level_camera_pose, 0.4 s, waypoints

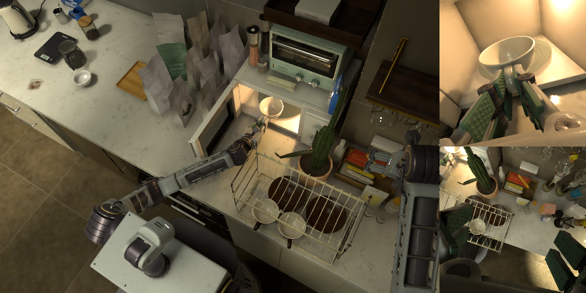R 337 848 358, 10 94 33, 89 7 -45, 112. L 35 1361 849, 49 31 82, 86 -1 -51, 13. Camera 1460, -10 87 47, 99 12 0
R584712340510594533589507455112 L509840462549531582586499449013

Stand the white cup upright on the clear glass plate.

L520842476541530586591499458001
